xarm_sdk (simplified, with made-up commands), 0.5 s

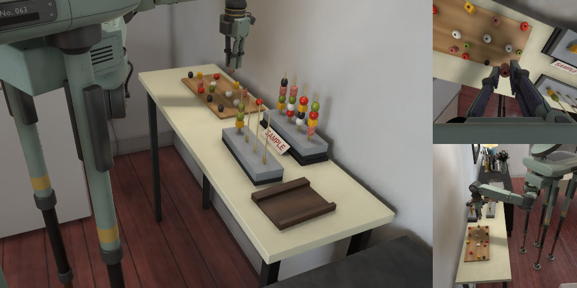R 724 -7 169, 0 0 -100, -15 -99 0, 20. Base. Camera -249 -710 598, 67 52 -53, 63 -78 4
arm.set_servo_cartesian([724.5, -6.9, 169.1, -179.8, 0.0, -8.7])
arm.set_gripper_position(141)
base.move(0.0, 0.0, 0.0)

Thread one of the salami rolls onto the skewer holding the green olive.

arm.set_servo_cartesian([638.2, -83.6, 211.0, -179.9, 0.1, -20.3])
arm.set_gripper_position(140)
